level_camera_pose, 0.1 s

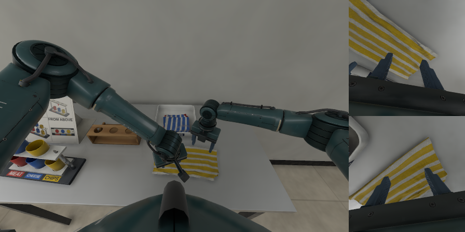R 129 516 351, -1 100 -6, 86 -2 -51, 73. L -14 506 264, 1 97 25, -95 8 -30, 59. Base. Head 0 43. Camera 583, 0 68 73, 100 0 0
R532629338499600494586498449073 L496626316501597525405508470059 B500500500 E500500

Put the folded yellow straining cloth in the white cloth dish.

R528629341499600494592498461070 L501628317501597523402505483060
